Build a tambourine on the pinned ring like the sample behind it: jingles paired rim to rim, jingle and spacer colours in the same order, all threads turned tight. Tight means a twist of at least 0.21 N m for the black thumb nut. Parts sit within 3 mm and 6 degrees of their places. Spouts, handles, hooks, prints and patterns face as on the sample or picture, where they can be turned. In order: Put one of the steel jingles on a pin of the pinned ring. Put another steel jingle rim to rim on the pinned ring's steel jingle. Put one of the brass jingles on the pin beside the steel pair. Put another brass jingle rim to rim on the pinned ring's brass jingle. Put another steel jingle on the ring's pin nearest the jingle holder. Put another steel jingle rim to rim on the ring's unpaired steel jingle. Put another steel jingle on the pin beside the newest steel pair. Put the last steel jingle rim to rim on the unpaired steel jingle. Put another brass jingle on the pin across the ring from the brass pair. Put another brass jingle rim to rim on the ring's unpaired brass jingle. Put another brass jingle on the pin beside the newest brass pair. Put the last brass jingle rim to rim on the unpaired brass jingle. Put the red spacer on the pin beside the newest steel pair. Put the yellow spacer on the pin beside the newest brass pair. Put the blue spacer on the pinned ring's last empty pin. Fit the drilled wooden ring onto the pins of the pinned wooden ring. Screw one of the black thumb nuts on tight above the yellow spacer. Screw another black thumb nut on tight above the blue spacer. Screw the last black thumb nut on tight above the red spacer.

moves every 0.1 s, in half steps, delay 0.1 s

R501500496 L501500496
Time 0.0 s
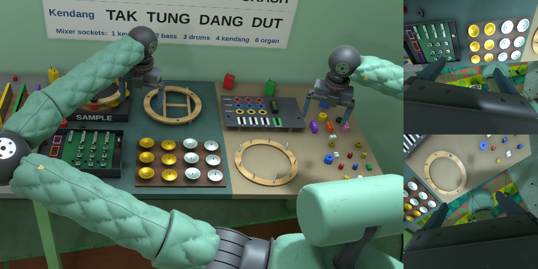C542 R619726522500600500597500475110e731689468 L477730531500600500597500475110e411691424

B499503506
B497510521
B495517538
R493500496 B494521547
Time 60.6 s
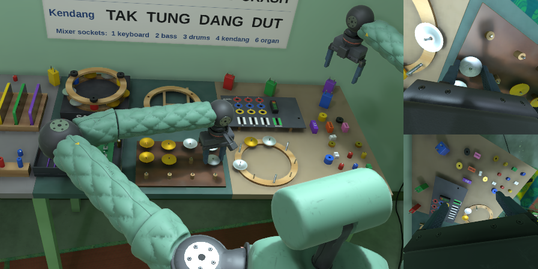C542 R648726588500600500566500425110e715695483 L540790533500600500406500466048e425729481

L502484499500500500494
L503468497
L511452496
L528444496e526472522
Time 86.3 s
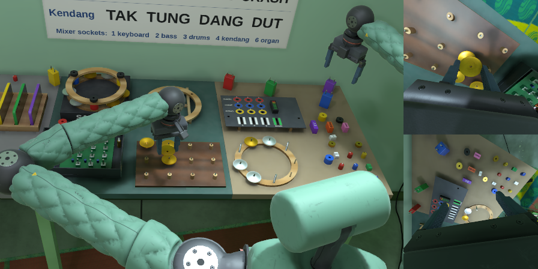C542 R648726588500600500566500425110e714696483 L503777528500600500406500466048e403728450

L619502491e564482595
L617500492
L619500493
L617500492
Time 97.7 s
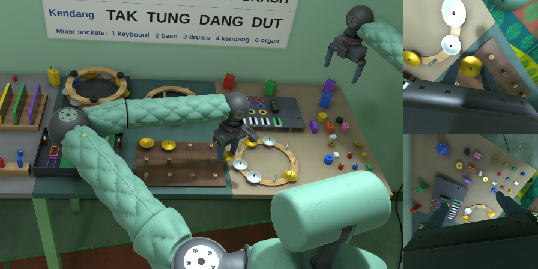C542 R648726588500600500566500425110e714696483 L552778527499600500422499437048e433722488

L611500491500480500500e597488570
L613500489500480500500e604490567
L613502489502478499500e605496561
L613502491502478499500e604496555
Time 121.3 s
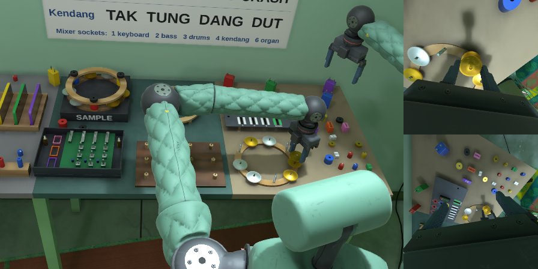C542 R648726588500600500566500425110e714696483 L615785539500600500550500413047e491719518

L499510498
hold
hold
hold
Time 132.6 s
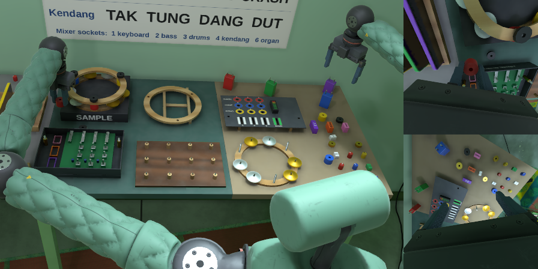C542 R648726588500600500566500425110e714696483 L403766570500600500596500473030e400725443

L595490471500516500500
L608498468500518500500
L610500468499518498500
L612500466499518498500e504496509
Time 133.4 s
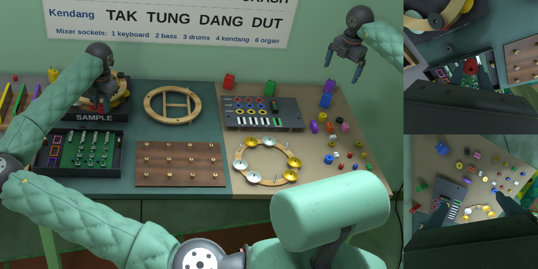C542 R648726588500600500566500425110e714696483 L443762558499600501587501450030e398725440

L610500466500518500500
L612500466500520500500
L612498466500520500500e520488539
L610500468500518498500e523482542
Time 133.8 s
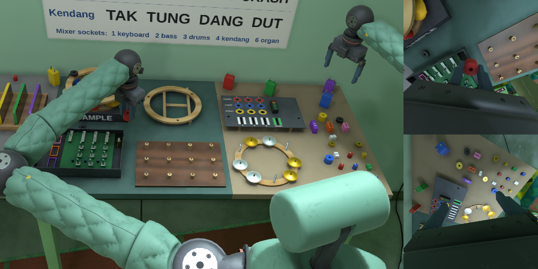C542 R647726588500600500566500425110e714696483 L466762551499600500579501439030e400724444

L612500466500518498500
L610500466498518500500
L610500466498518500500
L610500468500518500500e533486555
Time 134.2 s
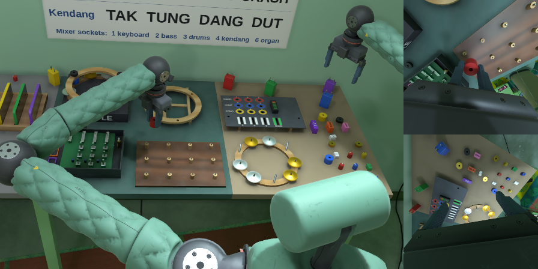C542 R648726588500600500566500425110e714696483 L489762545500600500571500429030e404722452

L610500466500518500500e538480558
L610498466500520500500e541482561
L610500466500520498500e549484565
L610500466500518498500e551484565
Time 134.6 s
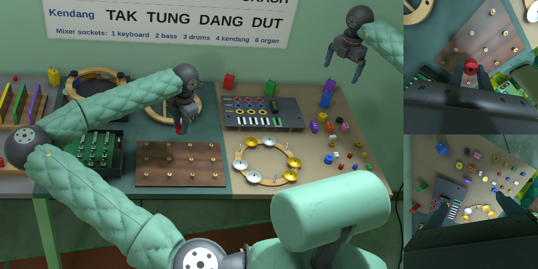C542 R648726588500600500566500425110e714696483 L512762538499600500560501420030e411718462

L606500467500518500500e558484569
L610500466500518500500e563486572
L612500466500518500500e569486573
L612500466500518498500e570484570
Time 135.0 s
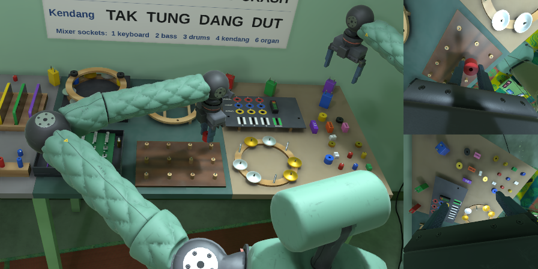C542 R648726588500600500566500425110e714696483 L534762531499600500549501413030e422715475

L610500466499518498500e574484569
L610500466500520500500e580486570
L610500466500520500500e587488569
L610500466500518500500e589488566
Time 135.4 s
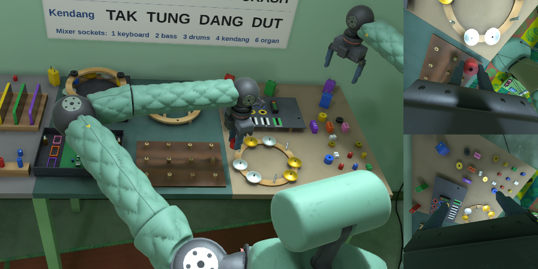C542 R648726588500600500566500425110e714696483 L557762525500600500537500407030e437711489

L608502468500518500500e592492562
L604502469500518498500e594494557
L599506470500516498500e591494550
L578524475500512500500
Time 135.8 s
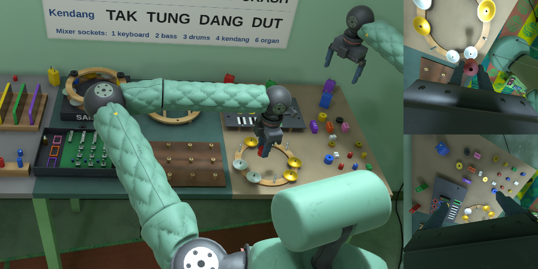C542 R648726588500600500566500425110e714696483 L580762518500600500524500403030e456708501

L554544482500510500500
L529562488
L510568494
L499558498
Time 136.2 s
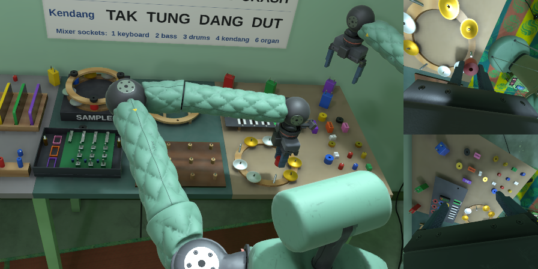C542 R648726588500600500566500425110e714696483 L593770514500600500517500401030e467710508

L499536498e501518504
L500518498
L500508498
hold
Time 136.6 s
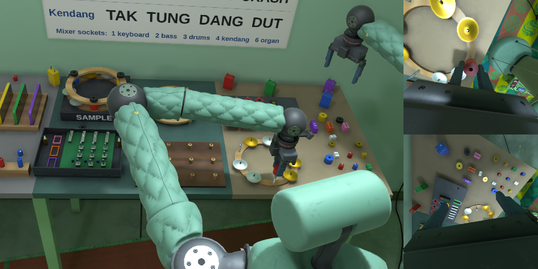C542 R648726588500600500566500425110e714696482 L593778514500600500517500401030e468714509

hold
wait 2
L499502498
L496502499
L496502499
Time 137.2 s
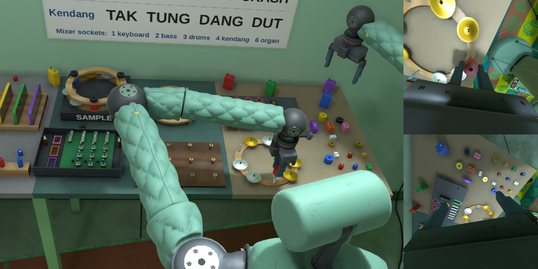C542 R648726588500600500566500425110e714696483 L593779514500600500517500401030e468715509

hold
hold
L499502498
L499506498
L501510496
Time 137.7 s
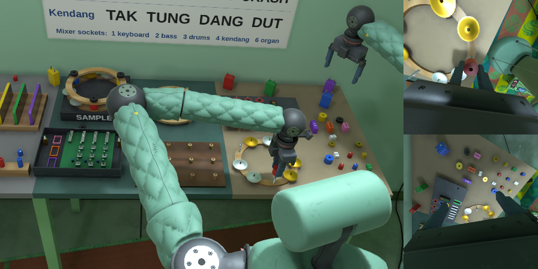C542 R648726588500600500566500425110e714696483 L592779514500600500517500401030e467715509

L501512496
L500512498
L498512500
L499512498
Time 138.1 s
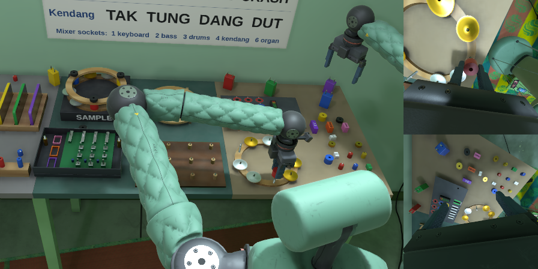C542 R648726588500600500566500425110e714696483 L593781514500600500517500401030e467716509

L500512498
L500512498
L500512498
L499514498
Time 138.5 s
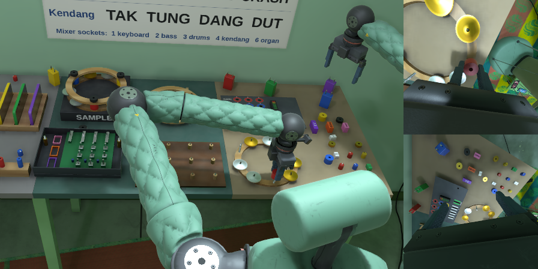C542 R648726588500600500566500425110e714696483 L593784514500600500517500401030e468717509

L499514498
L499512498
L500512498
L500512498
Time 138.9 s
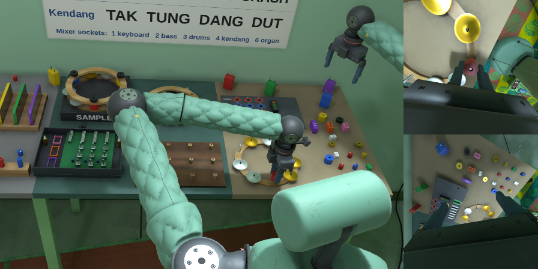C542 R648726588500600500566500425110e714696483 L592786514500600500517500401030e468719510

L500512500
L498512500
L499514498
L499514498
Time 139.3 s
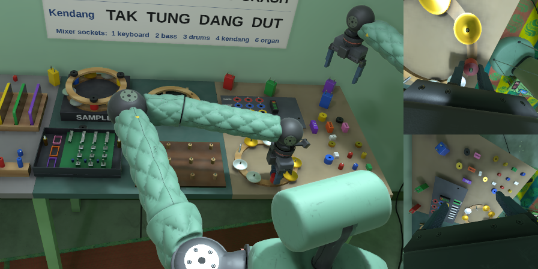C542 R648726588500600500566500425110e714696483 L592789514500600500517500401030e468720510

L500512498
L500510498500500500514
hold
hold
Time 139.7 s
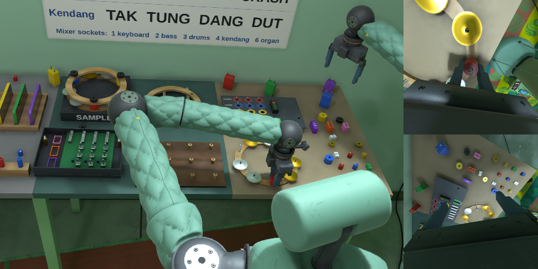C542 R648726588500600500566500425110e714696483 L593791514500600500517500401030e468722510

L499502498
hold
hold
hold
R503516505500498500460 L500484498e500490500
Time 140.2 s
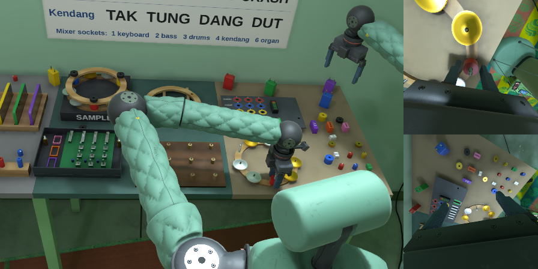C542 R648726588500600500566500425110e714696483 L592791514500600500517500401044e468722510

R505534515500498500460 L500464498e500478498
R510562529500496500460 L500434500e499468496
R513586542500494500500 L498412500e496460493
R517602551500492500500 L496404501e492454490
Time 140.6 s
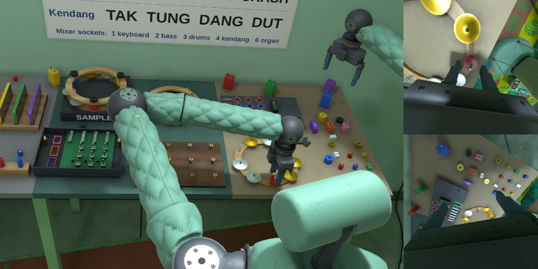C542 R649732591500600500567500426110e714699484 L592784514500600500517500401044e467718509

R517604551500492500500 L488416506500498500500e493460488
R515604549502492500460 L472436522500492500500e475476484
R514602544502492500469 L454462539500486500500e464490479
R511608533 L436480557500480500500e451500474
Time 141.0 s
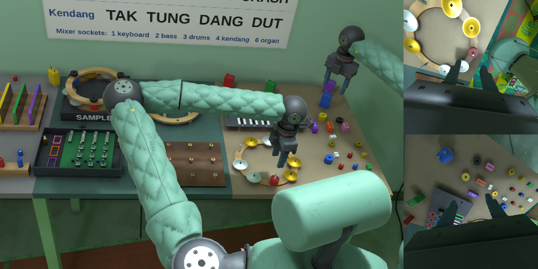C542 R652754602499600499571500430057e710710489 L590766517500600500519500402044e464709506

R505614522500496498500 L423490568500476500500
R502602509 L417494573500476500500
R500588500 L417494573500476500500
R501560496 L417492573502476500500e457510474
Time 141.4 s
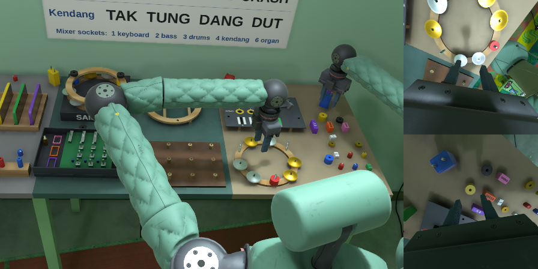C542 R654776608500600499573499432044e707721493 L575763530500600500535500406044e452710500

R500538498 L417492573502476500500e463504475
R500518498 L420492572500476500500e468506478
R500510498 L419494574500474500500e473508482
R500504498 L420494572500476502500
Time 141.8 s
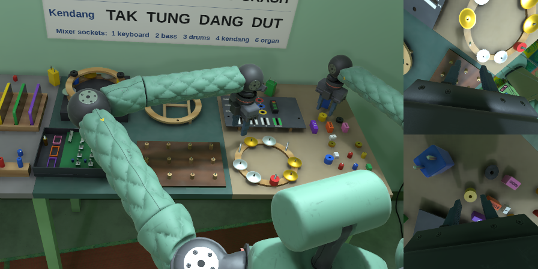C542 R654786608500600500573500432044e708725493 L558761546501600500551500414044e442711493

L420492572501476502500
L419494574502474500500
L419494574502474500500e491504494
L417494573500476500500e495504497
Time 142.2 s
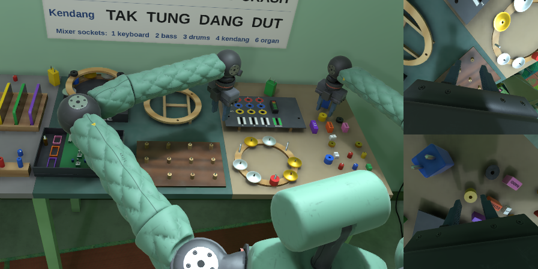C542 R654786608500600500573500432044e708726493 L541760562500600500565500424044e437712489

L422492570502476500500e500500500
L420492572502476500500
L422490572501476502500
L430494564500478502500
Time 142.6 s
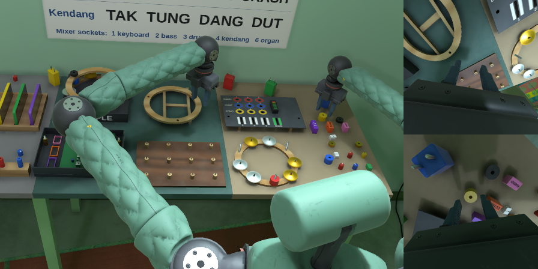C542 R654786608500600500573500432044e708726493 L523758578501600500578499437044e434712487

L443494552502482500500
L461496536502488500500
L477496521502492500500e514496511
L491498510
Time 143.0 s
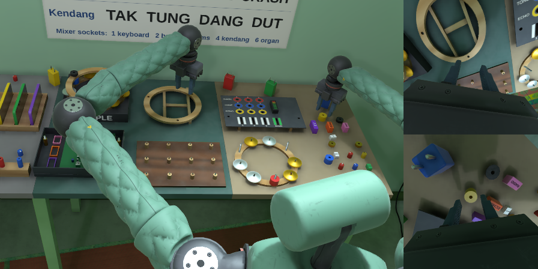C542 R654786608500600500573500432044e708726493 L510757589500600500585499448044e435714488

hold
hold
hold
hold
hold
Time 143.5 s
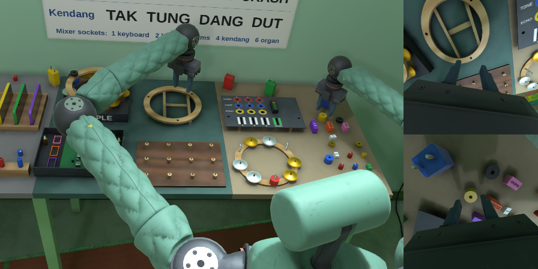C542 R654786608500600500573500432044e708726493 L509757591500600500586500450044e435713488

R503500497 L503498497
L505498497
R503500497
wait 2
R502508499
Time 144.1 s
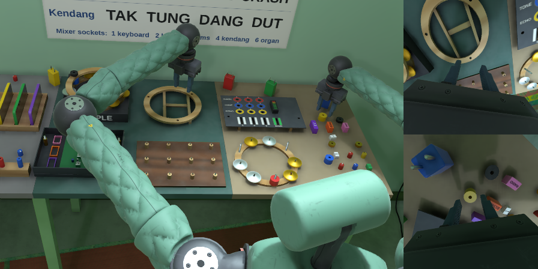C542 R654786608500600500573500432044e708726493 L509757591500600500586500449044e435712488

R502516499
R504528501
R504532501
R502528499
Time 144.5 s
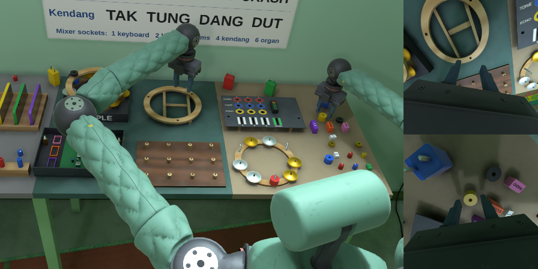C542 R655790608500600500573500432044e708727493 L509757591500600500586500449044e435712488

R502520499
R502510499
hold
hold
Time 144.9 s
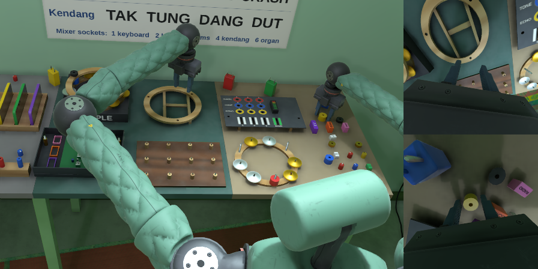C542 R655794608500600500573500432044e708729493 L509757591500600500586500449044e435712488

R503500497500500500480
hold
hold
hold
hold
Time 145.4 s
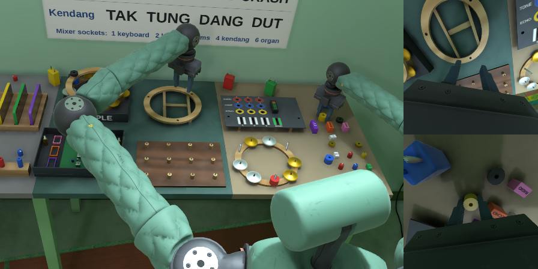C542 R655794608500600500573499432030e708729493 L509757591500600500586500449044e435712488

hold
R500500498501500502492
hold
R501502496500500500500
hold
R500500498
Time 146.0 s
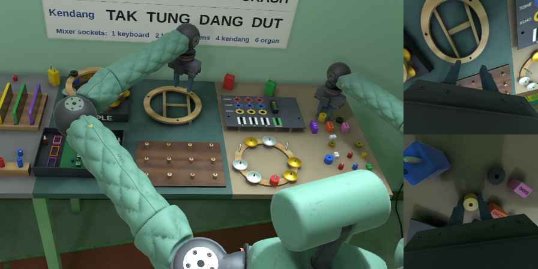C542 R655794608500600500573500432030e708729493 L509757591500600500586500449044e435712488

R502492499
R502476499
R502450499
R501418496
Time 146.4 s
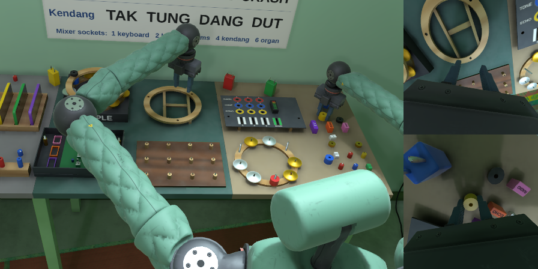C542 R655792608500600500573500432030e708728493 L509757591500600500586500449044e435712488

R501400496
R499392496
R491410486e483458502
R480432473500498500500
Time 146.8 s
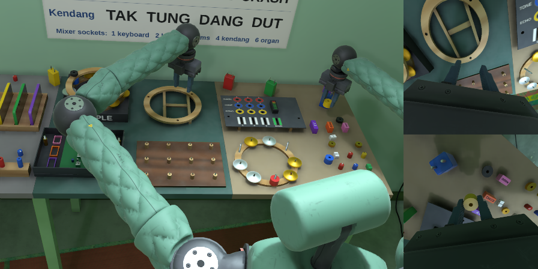C542 R655772608500600500573500432030e708720492 L509757591500600500586500449044e435712488

R464460453500494500500
R444482432500492500500
R433494417500492500500
R430500414500492502500
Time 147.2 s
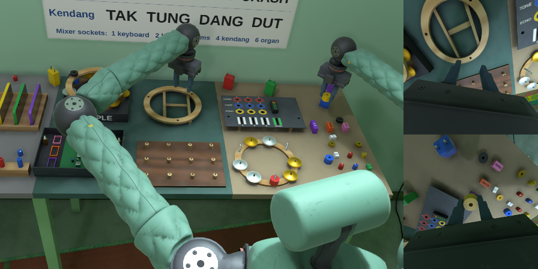C542 R647762599500600500576500435030e711713489 L509757591500600500586500449044e435713488

R428502413500492502500
R426502411498492501500e505496495
R426502411498492501500
R426502411500492502500
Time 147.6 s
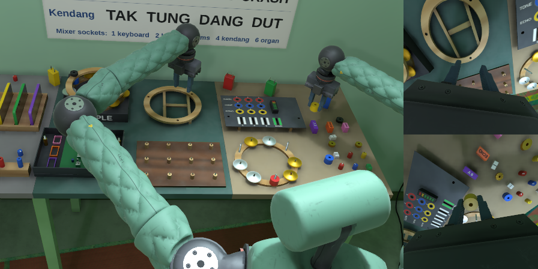C542 R632762581500600501579500439030e716712486 L509757591500600500586500450044e435713488

R430502414500492500500
R431502416500492500500
R439514426498494501500
R455534445498496501500
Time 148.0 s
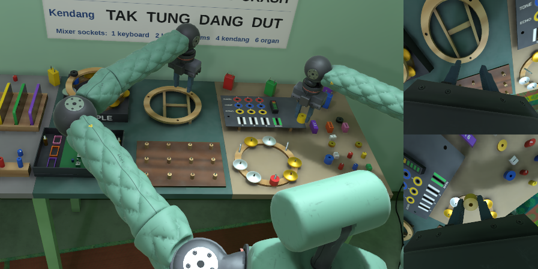C542 R616762564500600501583500444030e716711486 L509757591500600500586500449044e435713488

R471556465e491524510
R488570483500498500500e493532511
R497564493e496534509
R501546496e496528507
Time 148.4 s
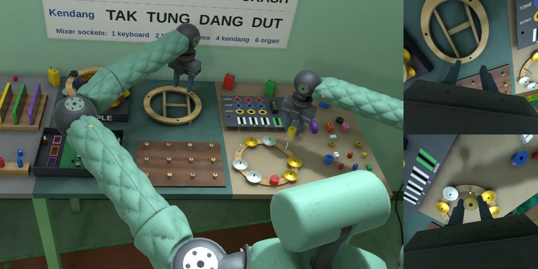C542 R609772556500600500584500446030e715715487 L509757591500600500586500449044e435712488

R503526497e495514505
R500512498
R500504498
hold
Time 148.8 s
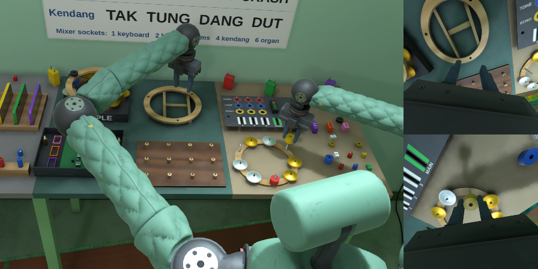C542 R609779556500600500584500446030e716717487 L509757591500600500586500449044e435713488

hold
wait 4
R502502499
R502506500
R502510500
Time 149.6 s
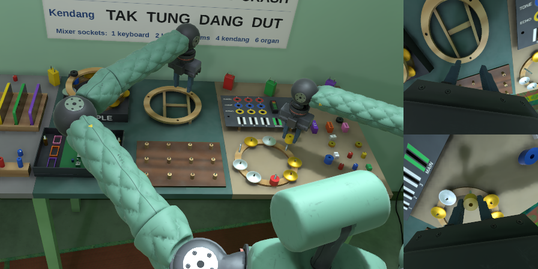C542 R609779556500600500584500446030e716718487 L509757591500600500586500449044e435713488

R502512500
R502512499
R500512498
R500512498
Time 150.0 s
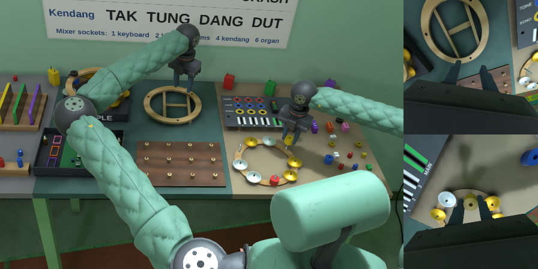C542 R609781556500600500584500446030e715719488 L509757591500600500586500449044e435713488

R502512499
R503512497
R503512497
R500512498
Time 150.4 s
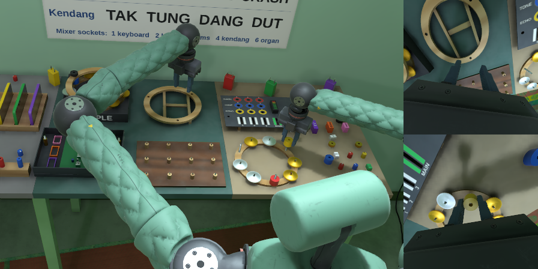C542 R609784556500600500584500446030e716720488 L509757591500600500586500449044e435713488

R500514498
R500514498
R502512499
R502512499
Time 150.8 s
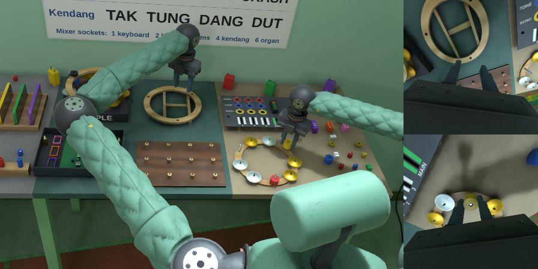C542 R609786556500600500584500446030e715721488 L509757591500600500586500449044e435713488

R500512498
R501514496
R500512498
R502512499
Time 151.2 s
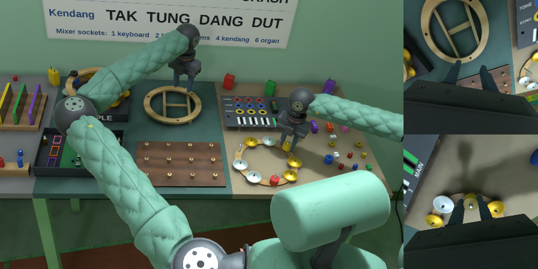C542 R609789556500600500584500446030e715723488 L509757591500600500586500449044e435713488

R502510499
R502508499502500500514
hold
R501502496
